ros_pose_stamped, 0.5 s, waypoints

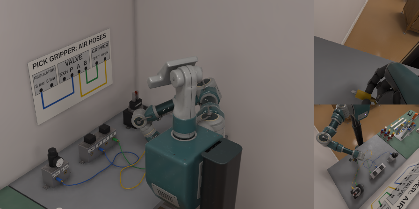R 407 -342 34, 11 -33 -94, -99 5 -13, 1, tips 18 36 106, 19 59 107, 7 45 63, -10 41 57, -22 41 51. Base. Camera -620 905 1224, 57 -66 -50, -76 -65 0
pose: {position: {x: 0.4069, y: -0.3417, z: 0.0341}, orientation: {x: 0.672, y: -0.719, z: 0.161, w: 0.074}}
gripper: {position: 0.0007}
thumb: {thumb_x: 0.0176, thumb_y: 0.0363, thumb_z: 0.1056}
index: {index_x: 0.0192, index_y: 0.0592, index_z: 0.1068}
middle: {middle_x: 0.0067, middle_y: 0.0449, middle_z: 0.0629}
ring: {ring_x: -0.0098, ring_y: 0.0412, ring_z: 0.0568}
little: {little_x: -0.0219, little_y: 0.0412, little_z: 0.0514}
base: {forward: 0.0000, left: 0.0000, turn_left: 0.000}

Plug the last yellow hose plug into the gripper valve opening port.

pose: {position: {x: 0.4654, y: -0.3011, z: 0.0609}, orientation: {x: 0.833, y: -0.512, z: 0.211, w: -0.019}}
gripper: {position: 0.0000}
thumb: {thumb_x: 0.0186, thumb_y: 0.0408, thumb_z: 0.1041}
index: {index_x: 0.0192, index_y: 0.0547, index_z: 0.1054}
middle: {middle_x: 0.0068, middle_y: 0.0455, middle_z: 0.0627}
ring: {ring_x: -0.0102, ring_y: 0.0427, ring_z: 0.0554}
little: {little_x: -0.0217, little_y: 0.0418, little_z: 0.0509}
base: {forward: -0.0001, left: 0.0000, turn_left: 0.000}
